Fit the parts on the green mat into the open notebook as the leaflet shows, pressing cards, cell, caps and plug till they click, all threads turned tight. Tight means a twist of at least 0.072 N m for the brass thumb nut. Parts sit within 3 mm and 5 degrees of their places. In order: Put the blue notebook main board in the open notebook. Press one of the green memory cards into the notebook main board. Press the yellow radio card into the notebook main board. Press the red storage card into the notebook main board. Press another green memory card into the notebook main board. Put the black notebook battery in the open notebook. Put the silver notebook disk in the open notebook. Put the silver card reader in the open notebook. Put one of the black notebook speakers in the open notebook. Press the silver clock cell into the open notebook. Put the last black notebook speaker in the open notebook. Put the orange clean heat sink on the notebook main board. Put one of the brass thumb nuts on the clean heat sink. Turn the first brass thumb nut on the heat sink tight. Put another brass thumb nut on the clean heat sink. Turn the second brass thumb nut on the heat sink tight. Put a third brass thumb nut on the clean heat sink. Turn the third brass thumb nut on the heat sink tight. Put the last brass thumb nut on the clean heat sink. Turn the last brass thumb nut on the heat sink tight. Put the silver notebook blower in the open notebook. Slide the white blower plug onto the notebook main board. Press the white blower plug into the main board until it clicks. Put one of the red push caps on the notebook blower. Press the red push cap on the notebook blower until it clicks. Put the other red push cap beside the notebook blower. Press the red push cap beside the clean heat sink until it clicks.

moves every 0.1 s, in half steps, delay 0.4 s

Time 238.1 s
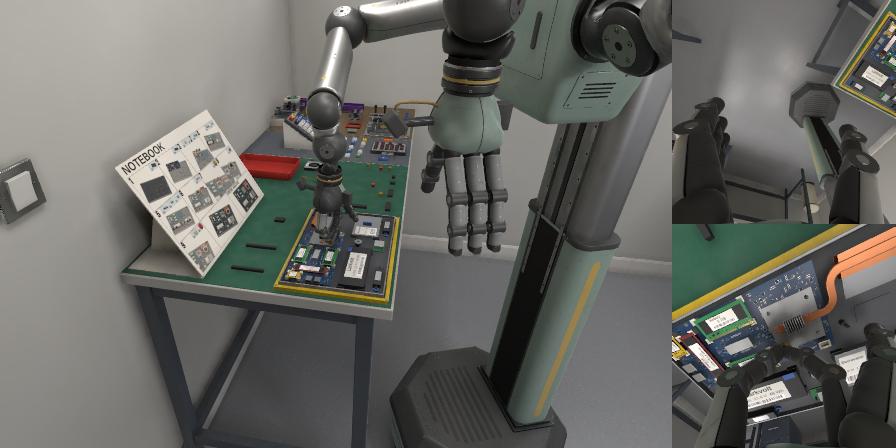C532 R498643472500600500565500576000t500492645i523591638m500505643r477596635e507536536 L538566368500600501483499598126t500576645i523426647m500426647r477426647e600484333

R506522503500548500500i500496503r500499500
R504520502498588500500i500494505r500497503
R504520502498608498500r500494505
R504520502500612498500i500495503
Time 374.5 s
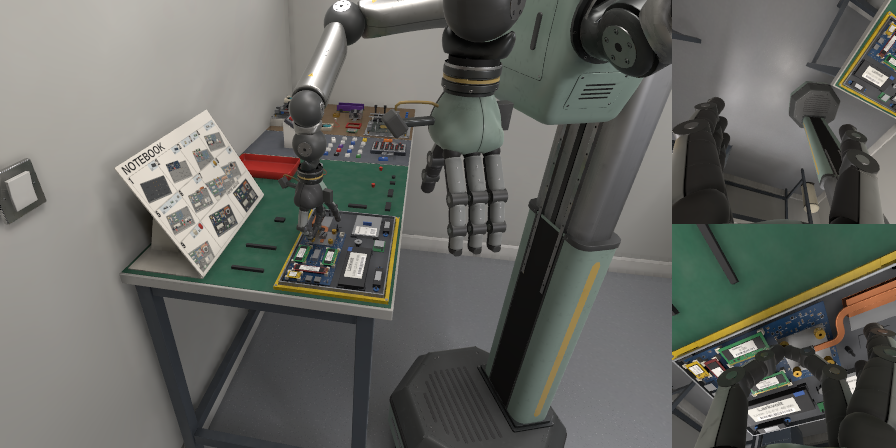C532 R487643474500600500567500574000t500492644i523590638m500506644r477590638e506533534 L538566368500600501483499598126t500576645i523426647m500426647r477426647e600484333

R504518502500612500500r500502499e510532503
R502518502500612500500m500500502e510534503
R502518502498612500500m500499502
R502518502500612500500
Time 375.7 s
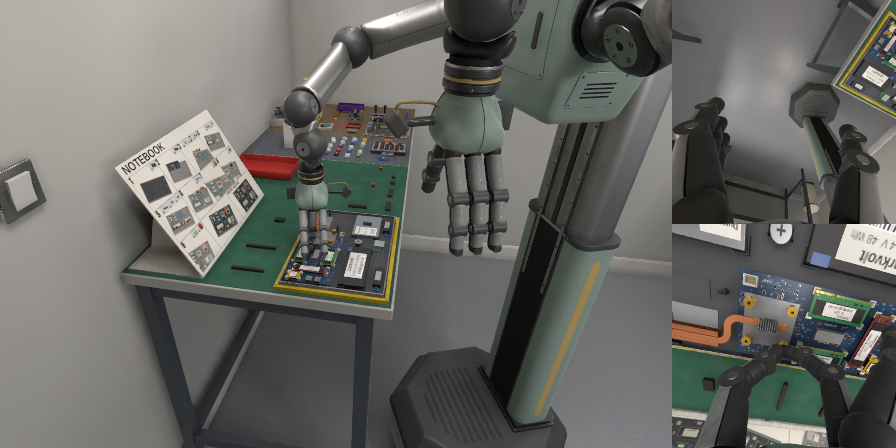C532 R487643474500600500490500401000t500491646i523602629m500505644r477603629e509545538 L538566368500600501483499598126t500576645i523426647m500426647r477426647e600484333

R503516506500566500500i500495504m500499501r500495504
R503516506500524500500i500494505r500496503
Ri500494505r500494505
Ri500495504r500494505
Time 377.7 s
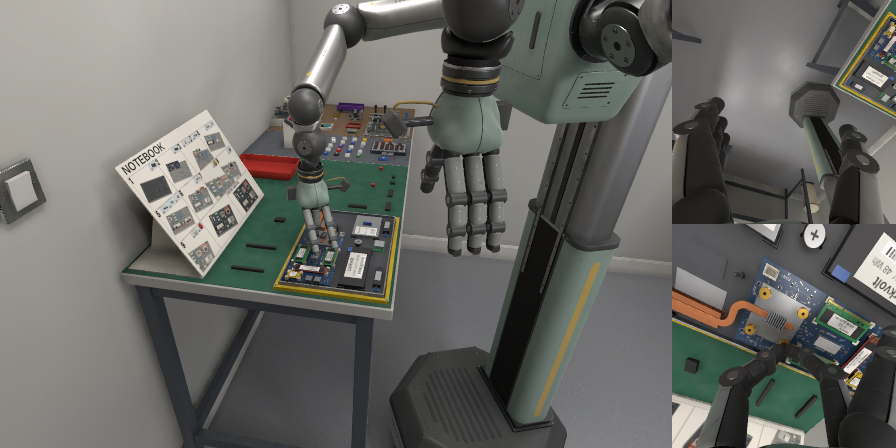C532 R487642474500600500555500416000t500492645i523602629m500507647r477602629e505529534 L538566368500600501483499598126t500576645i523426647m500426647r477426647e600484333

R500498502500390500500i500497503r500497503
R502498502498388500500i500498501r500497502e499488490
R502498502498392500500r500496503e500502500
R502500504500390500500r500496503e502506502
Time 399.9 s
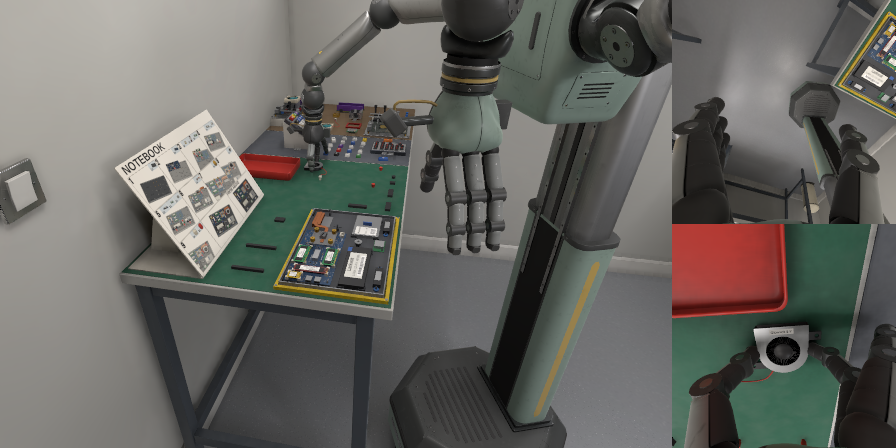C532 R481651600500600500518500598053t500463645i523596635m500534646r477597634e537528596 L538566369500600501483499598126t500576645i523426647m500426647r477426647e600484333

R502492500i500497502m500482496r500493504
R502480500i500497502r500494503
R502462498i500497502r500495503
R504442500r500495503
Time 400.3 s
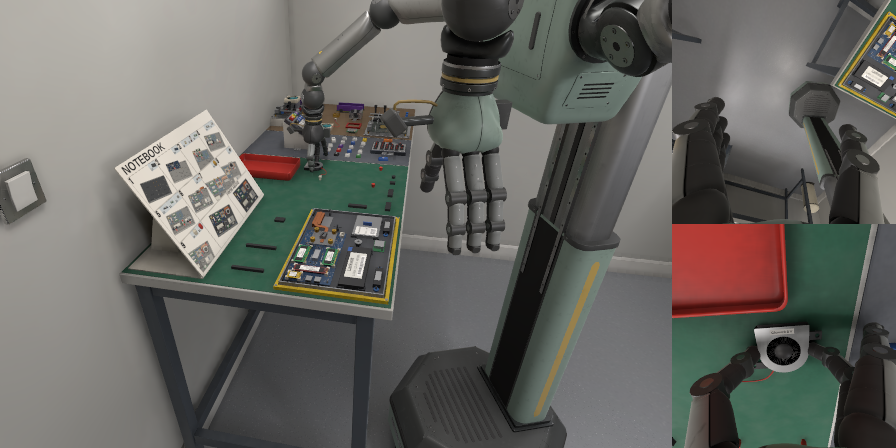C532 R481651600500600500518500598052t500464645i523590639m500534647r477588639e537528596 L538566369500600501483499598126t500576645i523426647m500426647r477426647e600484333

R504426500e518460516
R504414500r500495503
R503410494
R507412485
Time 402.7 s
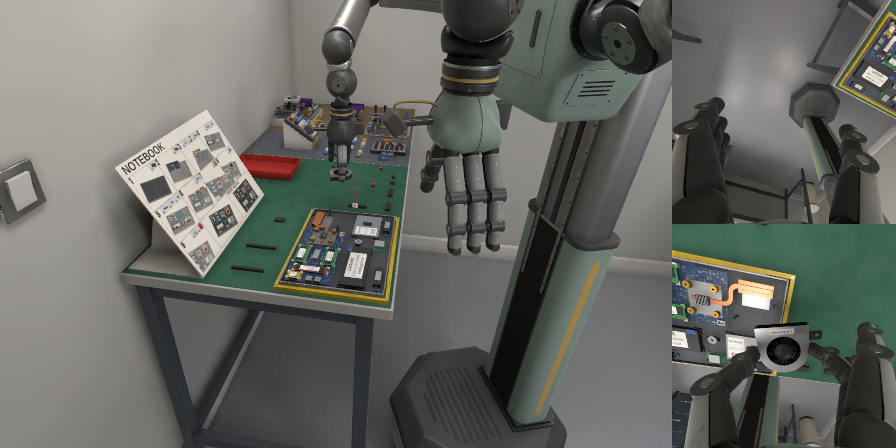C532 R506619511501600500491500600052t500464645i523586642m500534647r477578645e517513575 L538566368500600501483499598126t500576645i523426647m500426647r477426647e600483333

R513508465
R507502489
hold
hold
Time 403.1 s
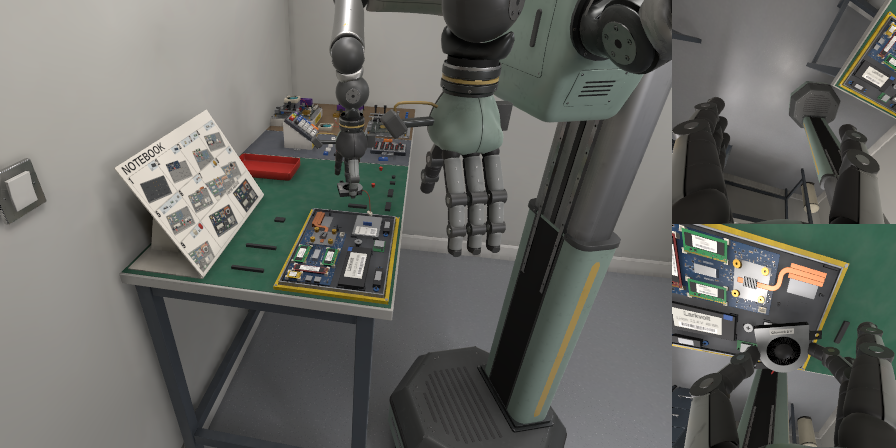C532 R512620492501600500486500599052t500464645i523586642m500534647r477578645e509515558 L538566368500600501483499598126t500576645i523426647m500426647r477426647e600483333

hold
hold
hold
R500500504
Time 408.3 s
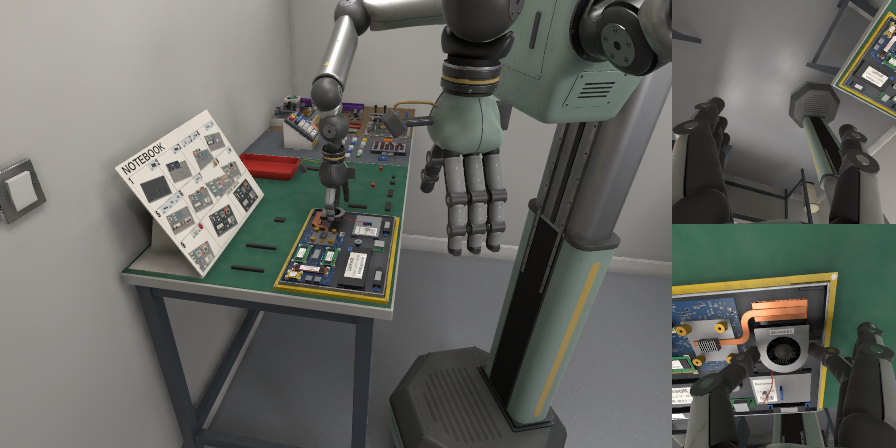C532 R500642502501600500518500598052t500464645i523586642m500534647r477577645e512529562 L538566368500600501483499598126t500576645i523426647m500426647r477426647e600484333

R502506500500500502500
R504512500
R504514500500500502500
R502512500
R502512500
R502512502
R502510502
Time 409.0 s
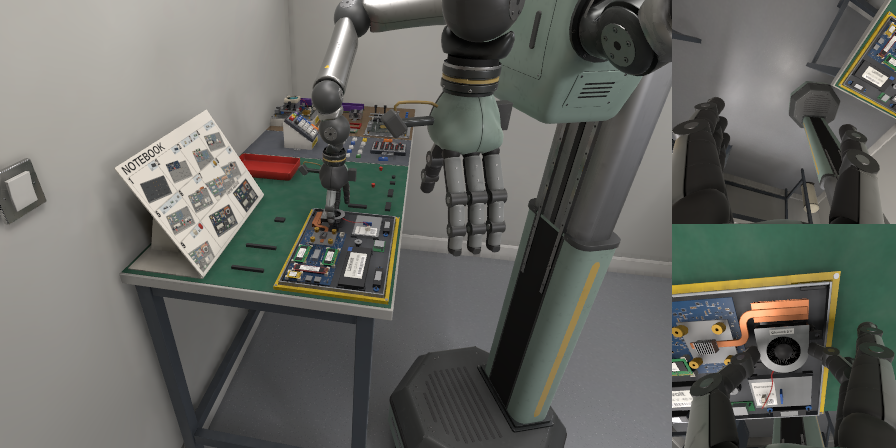C532 R500645502500600501518499598052t500464645i523586642m500534647r477577645e512530561 L538566368500600501483499598126t500576645i523426647m500426647r477426647e600484333

R502506502
R502502502
hold
R502500502
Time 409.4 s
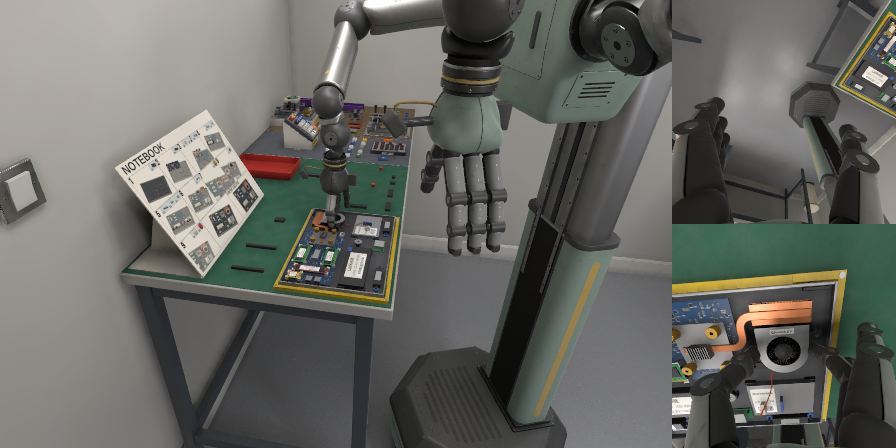C532 R500647502499600501518500598052t500464645i523586642m500534647r477577645e512532561 L538566368500600501483499598126t500576645i523426647m500426647r477426647e600484333

hold
hold
hold
hold
hold
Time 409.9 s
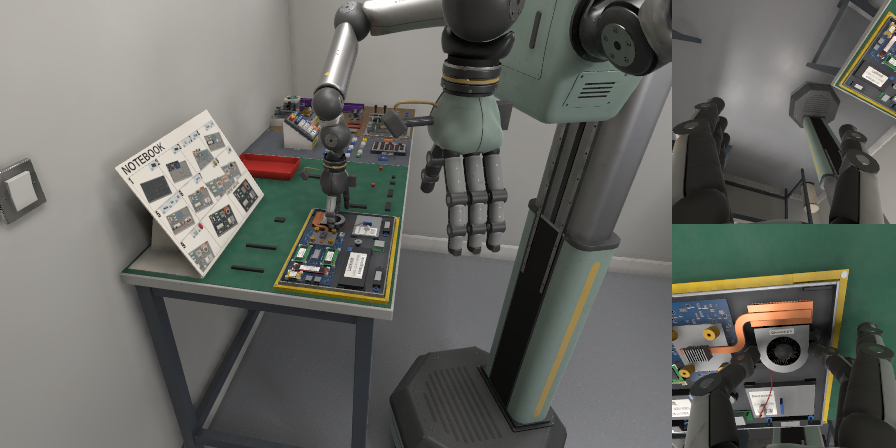C532 R500648502499600501518500598055t500462645i523586642m500536647r477577645e512532561 L538566368500600501483499598126t500576645i523426647m500426647r477426647e600484333

hold
Rt500506499m500491498
Rt500501500m500499500
Rt500499500m500501500
Rt500499500
Rt500499500m500501500
Rt500499500
Rt500495500m500504500
Rt500495500
Rt500496500i500502499r500503499
Rt500499500i500508494r500514492
R500484502r500514492
R500460500i500504497r500512493
R502444500i500505497r500510493
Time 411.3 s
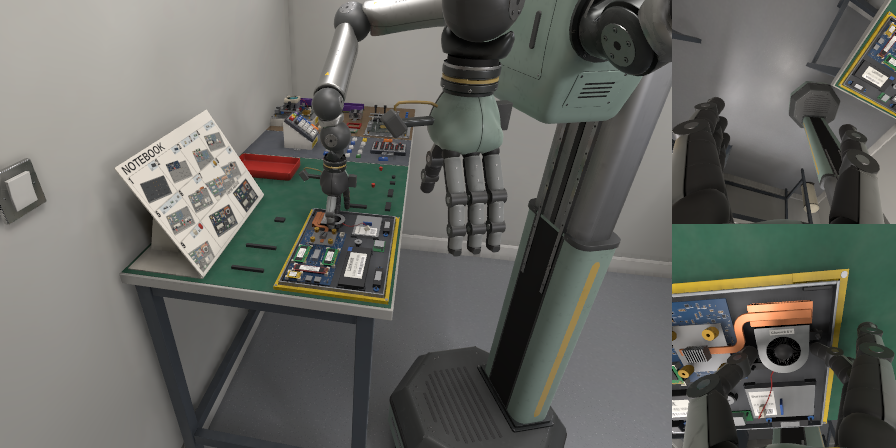C532 R500648502499600501518500598063t500458645i523587641m500539647r477578645e512532561 L538566368500600501483499598126t500576645i523426647m500426647r477426647e600484333

R502440502i500511491r500509493
R502456504i500509493r500508493
R502480502i500507494r500506495
Ri500505496r500504497
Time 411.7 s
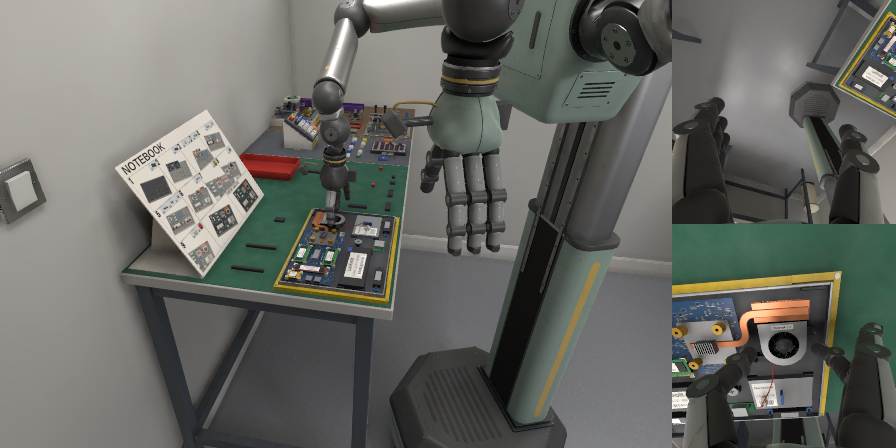C532 R500641501499600500518500598064t500458645i523591639m500540647r477593637e512528562 L538566368500600501483499598126t500576645i523426647m500426647r477426647e600484333

hold
Rr500501499
R502498502
hold
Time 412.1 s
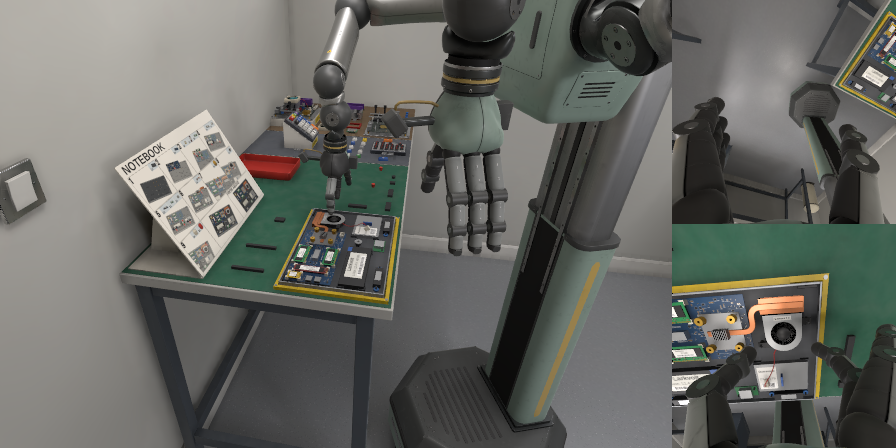C532 R500635502499600501518500598064t500458645i523600631m500540647r477601630e512525564 L538566368500600501483499598126t500576645i523426647m500426647r477426647e600484333

B500501500
B500507500
B501517500
B502529499
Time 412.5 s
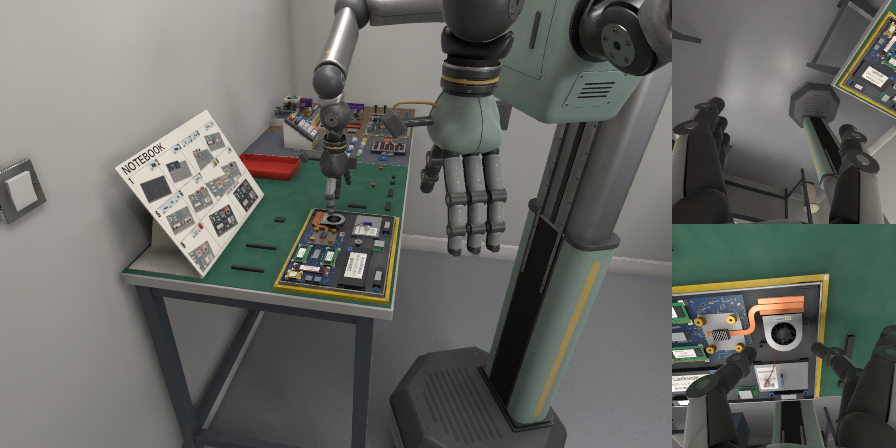C532 R500635502499600501518500598064t500458645i523603629m500540647r477602629e512525564 L538566368500600501483499598126t500576645i523426647m500426647r477426647e600484333

B502539499
B502548499
B503553498
B503558498
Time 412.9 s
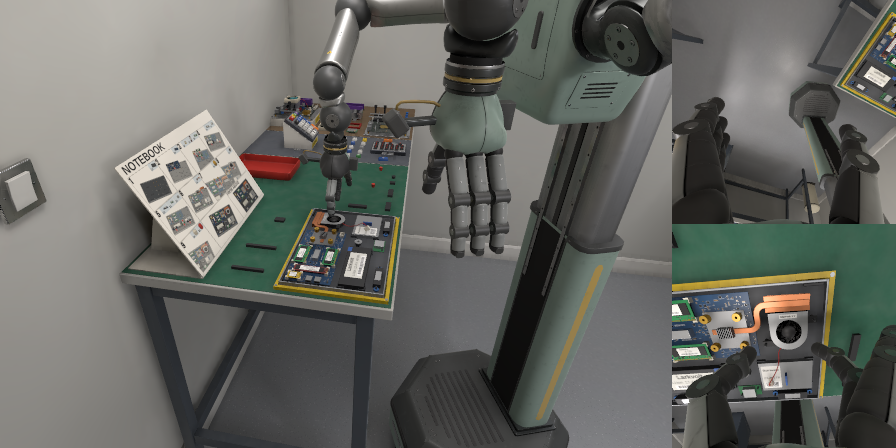C532 R501635497499600500518500598064t500458645i523603629m500540647r477602629e513525557 L538565363500600500483500599126t500576645i523426647m500426647r477426647e601484326

B503559498
B503558498
B503554498
B503550499
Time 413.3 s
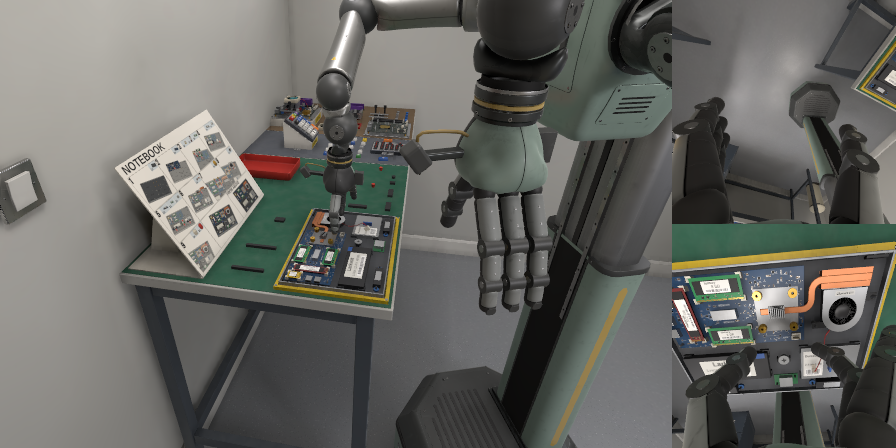C532 R504635473499600501518500598064t500458645i523603629m500540647r477602629e516525535 L541566339500600501483499599126t500576645i523426647m500426647r477426647e603484303

B503544499
B502534499
R501500506 B501524499
B501512500
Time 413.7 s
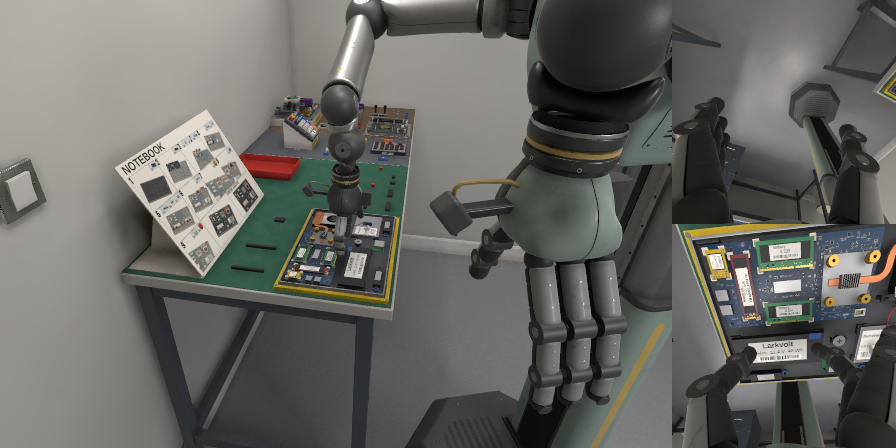C532 R507635449499600501519499598064t500458645i523603629m500540647r477602629e519525511 L543566315500600501484499599126t500576645i523426647m500426647r477426647e605484279

hold
hold
hold
hold
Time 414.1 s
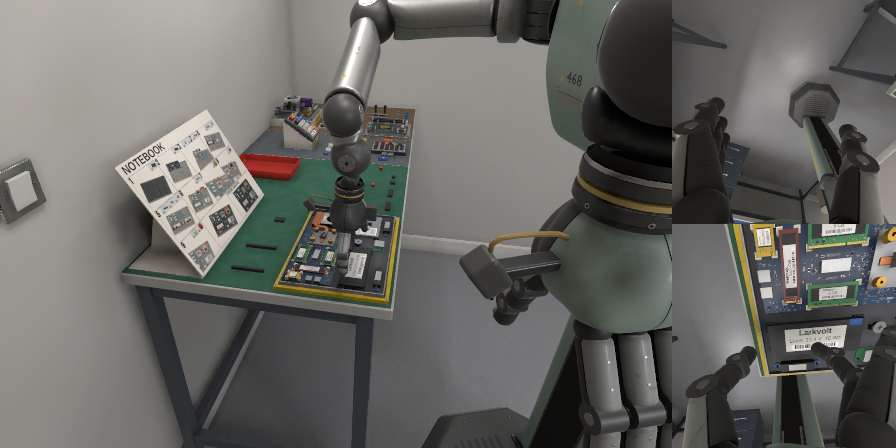C532 R508635437499600501519499598064t500458645i523603629m500540647r477602629e521525500 L544566303500600501484499599126t500576645i523426647m500426647r477426647e605484268

hold
hold
hold
hold
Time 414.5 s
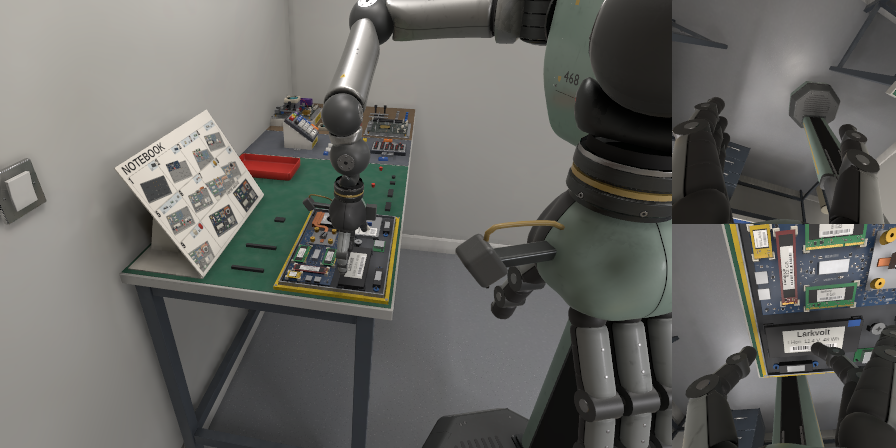C532 R508635439499600500519500598064t500458645i523603629m500540647r477602629e521525500 L543565305500600501484499599126t500576645i523426647m500426647r477426647e606484268

hold
hold
E491501
E467504
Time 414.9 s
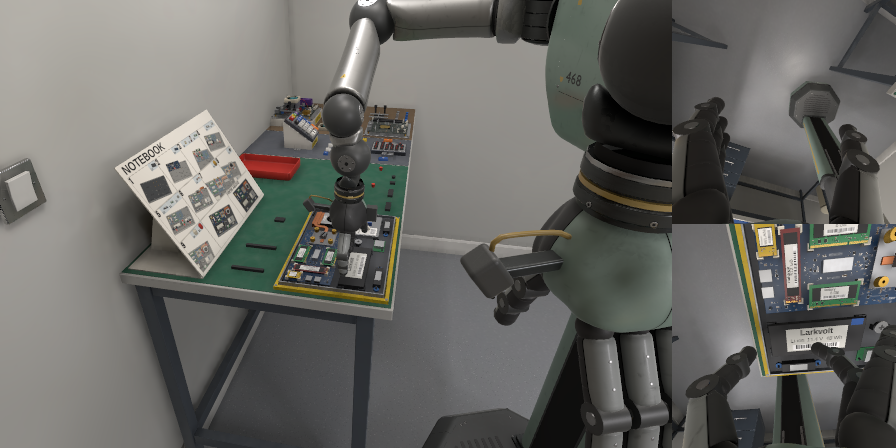C532 R508635438499600501519499598064t500458645i523603629m500540647r477602629e520525500 L544566304500600501484499599126t500576645i523426647m500426647r477426647e606484268

E438508
E417510
E417510
E439508
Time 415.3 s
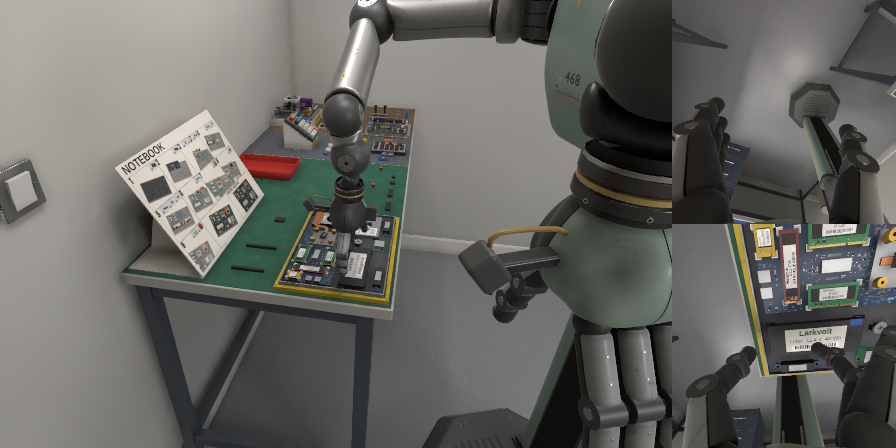C532 R508635438499600501519500598064t500458645i523603629m500540647r477602629e521525500 L544566304500600501484499599126t500576645i523426647m500426647r477426647e606484268

hold
hold
hold
hold
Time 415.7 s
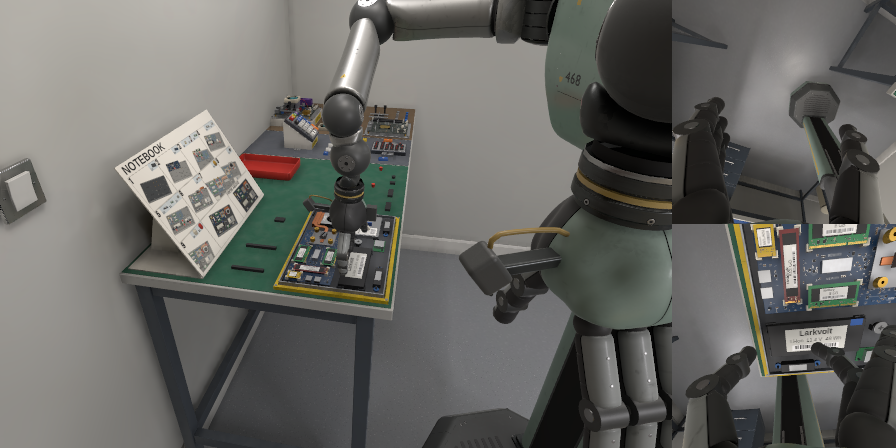C532 R508635438499600501519500598064t500458645i523603629m500540647r477602629e521525500 L544566304500600501484499599126t500576645i523426647m500426647r477426647e606484268

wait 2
R503498510498514497500t500501500m500499500
R507498519499530494500t500504500m500496500
R509500523498534492500t500508500m500492500
R509500523496534493500t500510500m500490500
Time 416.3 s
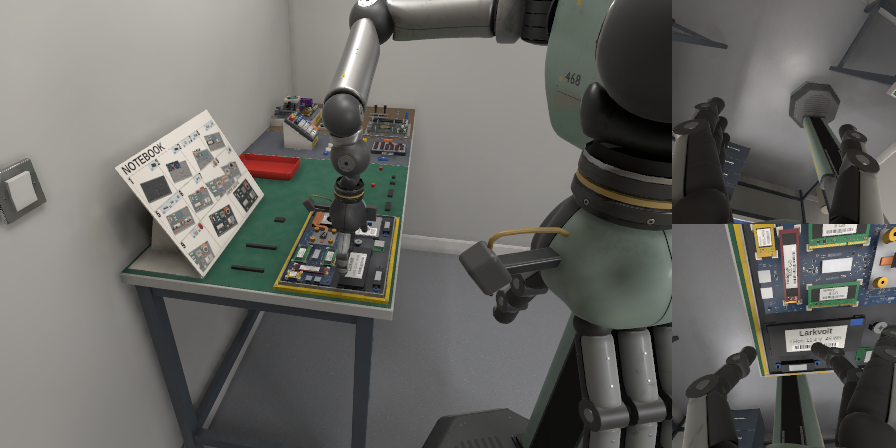C532 R508635438499600501519500598064t500458645i523603629m500540647r477602629e521525500 L544566304500600501484499599126t500576645i523426647m500426647r477426647e606484268

R508498521496534493500t500512500m500488500
R508498521496534493500t500512500m500488500
R508500521497534495500t500512500m500488500
R508500521496534493500t500512500m500488500
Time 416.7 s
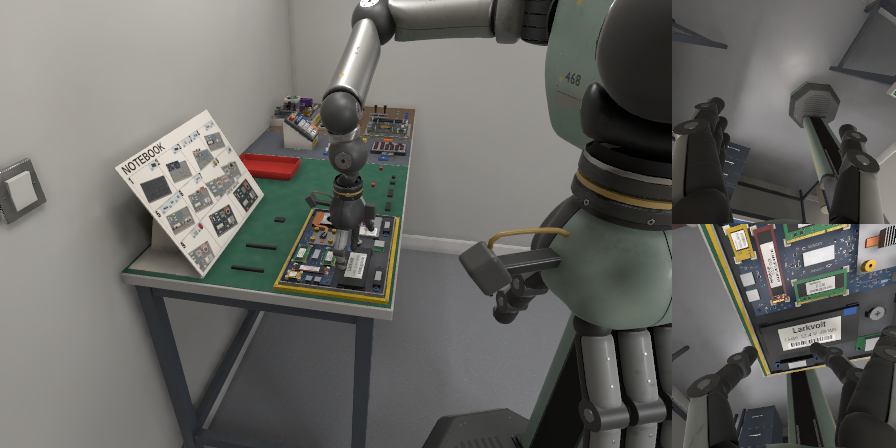C532 R509635441504600499539500592055t500462645i523603629m500535647r477602629e523526505 L544566304500600501484499599126t500576645i523426647m500426647r477426647e606484268

R509498523494534494500t500503499m500497499
R509498523495532496500t500506498i500498502m500492497r500497503
R508500521494532494500t500502500i500500499m500498500r500501500
R508500521492534495500t500504500m500497501
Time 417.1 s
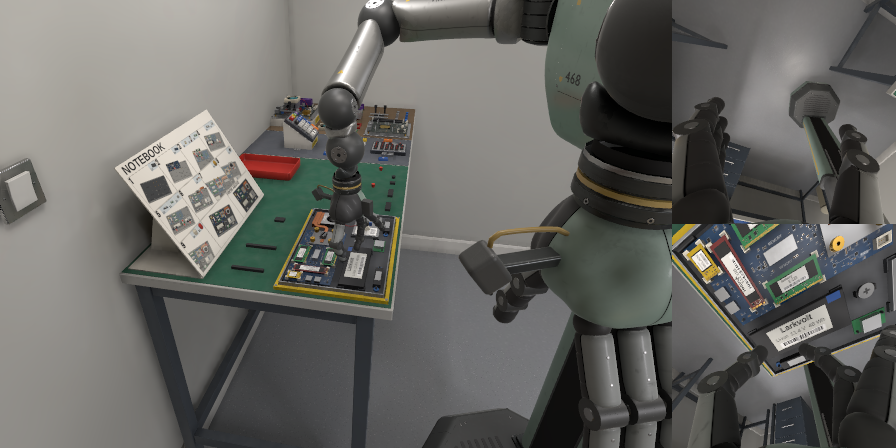C532 R510635446508600495562499579029t500475645i523603629m500522647r477602629e527527511 L544566304500600501484499599126t500576645i523426647m500426647r477426647e606484268

R509500523493534497500t500503501i500501499r500501499
R511498522493534497500t500501500m500498500
R508498521492534498500t500505498i500501499m500492497r500499501
R509500523492534498500t500501500i500503497m500499500r500502498e530496531
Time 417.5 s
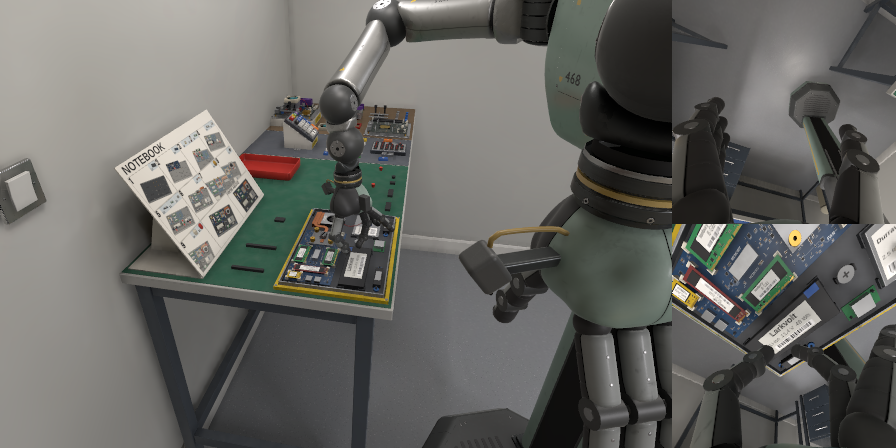C532 R512635450510599488580499560017t500480644i523601631m500515646r477602629e533528519 L544566304500600501484499599126t500576645i523426647m500426647r477426647e606484268

R511500522493534497500i500504497m500502501
R508498521492534498500t500500501i500504496
R510498520492532498500r500503497
R511498522493534500500i500501499m500501500
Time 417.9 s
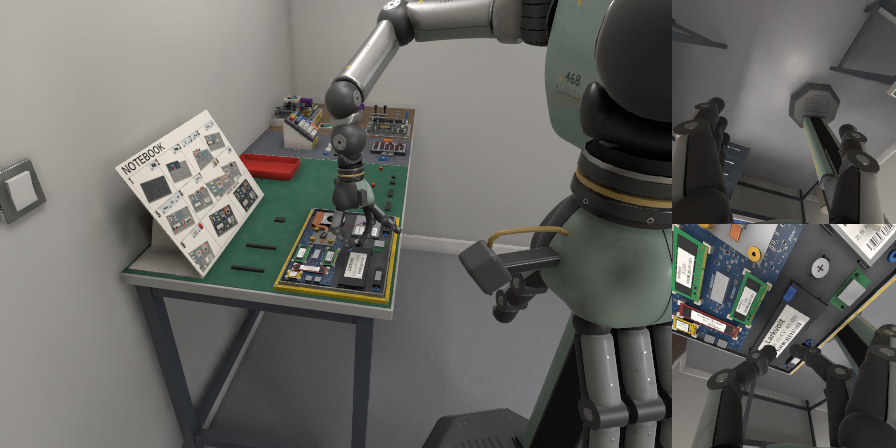C532 R513635455508598480593500537010t500483644i523599632m500511645r477600631e540528527 L544566304500600501484499599126t500576645i523426647m500426647r477426647e606484268

R511500522493534500500
R511500522491532501500
R508500521491534501500
R508498521492534502500
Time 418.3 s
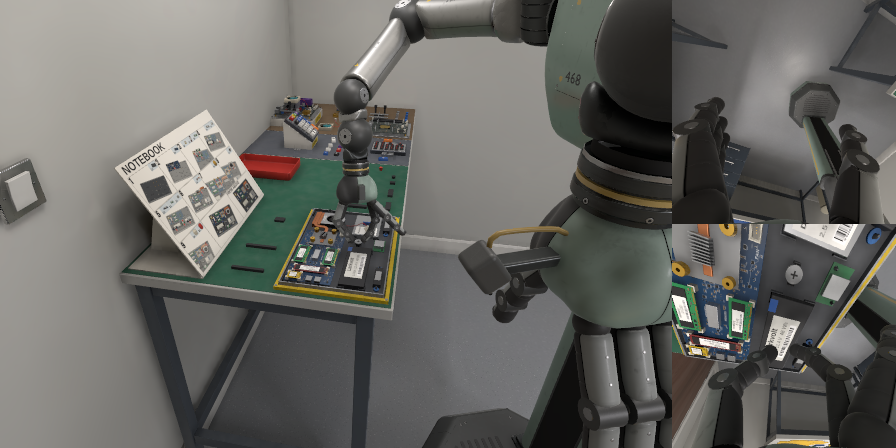C532 R515635459504596473599499512013t500484645i523602629m500514647r477601631e548528534 L544566304500600501484499599126t500576645i523426647m500426647r477426647e606484268

R510498520492534502500
R511500519492534502500
R511500519492532502500
R511498522492534502500
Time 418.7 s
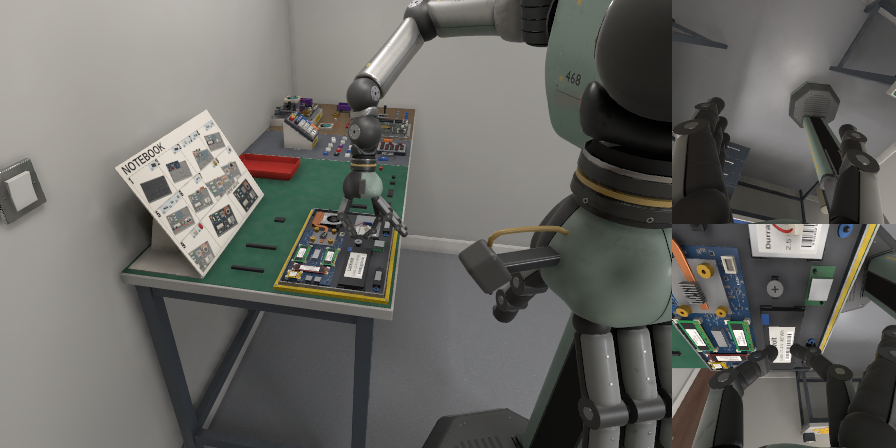C532 R516635463496594467599499486013t500484645i523602629m500515647r477601631e558528540 L544566304500600501484499599126t500576645i523426647m500426647r477426647e606484268

R511498522493534504500
R510500520494534506500
R511500519494532506500
R511500519493532504500
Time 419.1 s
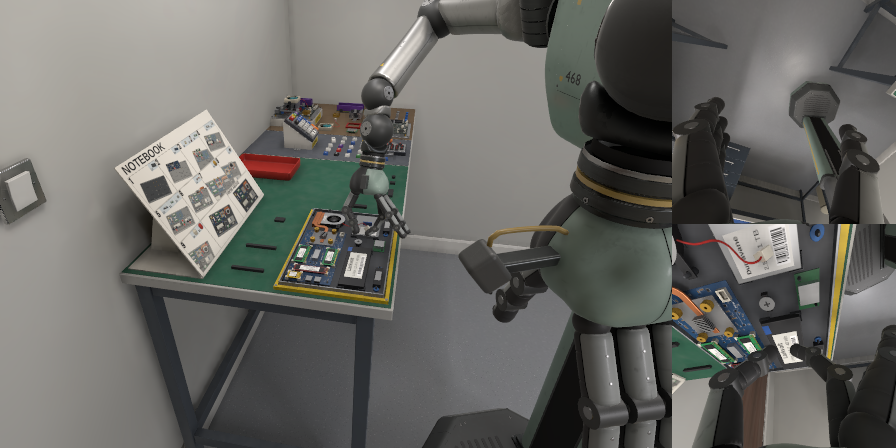C532 R518635468486592464592499461013t500484645i523602629m500515647r477601631e567526545 L544566304500600501484499599126t500576645i523426647m500426647r477426647e606484268

R511498519494534506500
R511500519494534506500
R510500517494532506500
R509500518495534508500
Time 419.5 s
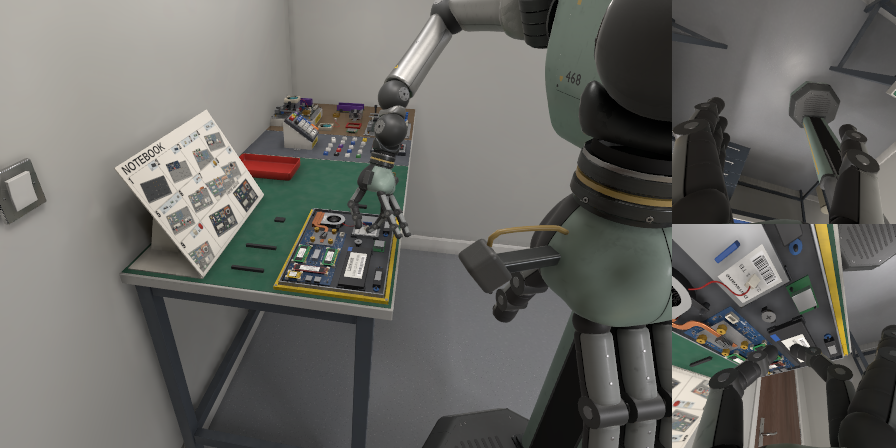C532 R519635472473590465579500439013t500484645i523602629m500515647r477601631e575524548 L544566304500600501484499599126t500576645i523426647m500426647r477426647e605484268

R511500519495534508500
R511498519495532508500
R510498517498534508500
R510500517498534508500
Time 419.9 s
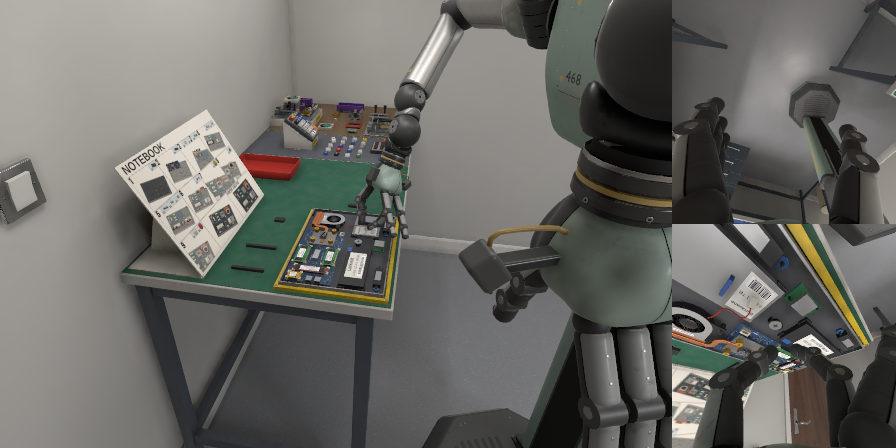C532 R521635476461587470560499420013t500484645i523602629m500515647r477601631e580523549 L544566304500600501484499599126t500576645i523426647m500426647r477426647e605484268

R509500515498532508500
R509500515498534508500
R508502514498534508500
R510504513498534508500
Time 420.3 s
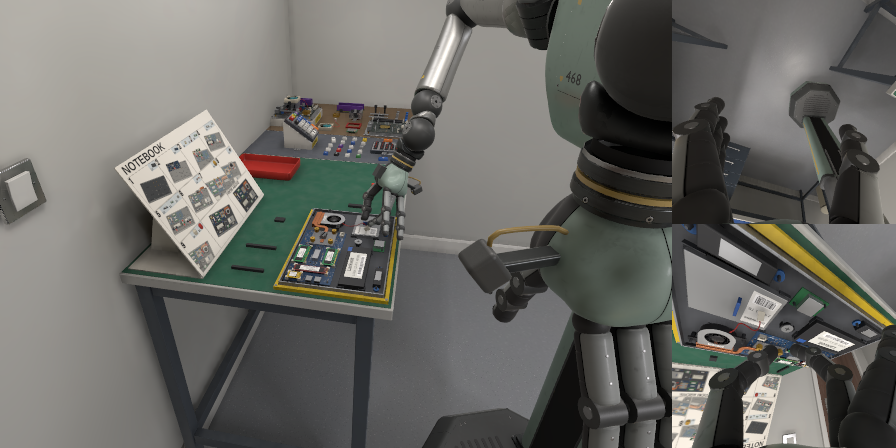C532 R523635481450584480538500407013t500484645i523602629m500515647r477601631e582523549 L544566304500600501484499599126t500576645i523426647m500426647r477426647e605484268

R509506511501530509500
R506510510501528509500
R506520510500516504500
R505528509
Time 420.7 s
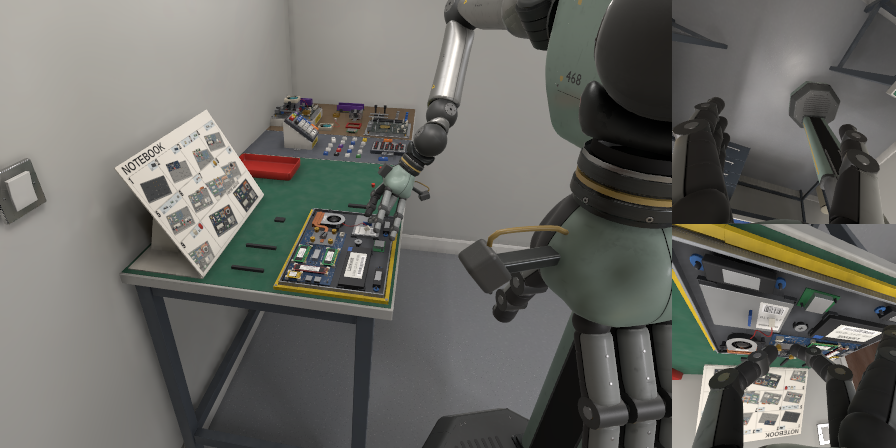C532 R524636484442581492512499401013t500484645i523602629m500515647r477601631e580526549 L544566304500600501484499599126t500576645i523426647m500426647r477426647e605484268

R503520505
hold
hold
hold
